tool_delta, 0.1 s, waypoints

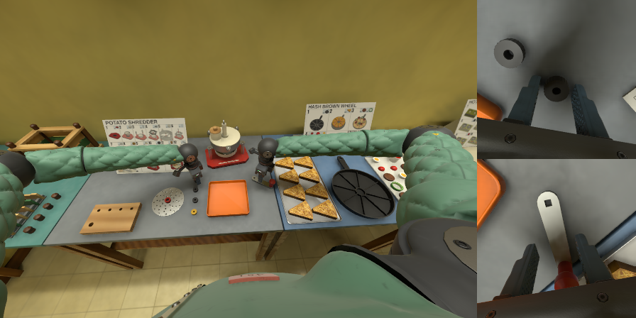R 126 679 489, 0 100 0, 52 0 86, 45. L -227 722 500, 0 100 0, -53 0 85, 38. Base. Head -14 47. Camera 738, 0 74 67, 100 0 0

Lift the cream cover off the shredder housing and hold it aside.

R500500500501499500500 L500500499500500500500 B500500500
